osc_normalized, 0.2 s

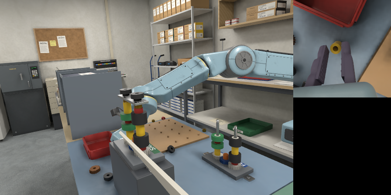R 793 -284 37, 28 -41 -87, -82 -57 0, 23. Camera 981 324 344, -42 -88 -22, -89 45 -8

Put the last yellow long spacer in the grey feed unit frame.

[0.002, -0.001, -0.047, -0.001, 0.005, 0.007, 0.35]
